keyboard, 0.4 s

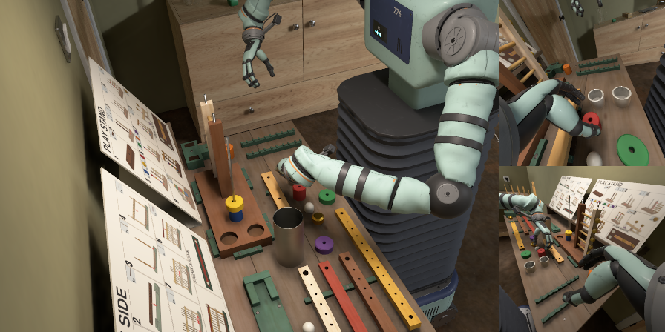R -19 680 1201, 43 82 -39, -68 0 -74, 56, tips 13 5 104, 18 74 105, 3 74 105. L 53 813 908, 31 89 33, 73 0 -68, 54, tips 13 -6 105, 18 -73 105, 4 -72 105. Base. Camera 882, -6 64 77, 100 9 0

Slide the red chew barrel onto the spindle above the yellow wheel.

L> d1 f18 s1 x9 thumb 0 -3 0 index 0 6 0 middle 0 5 0
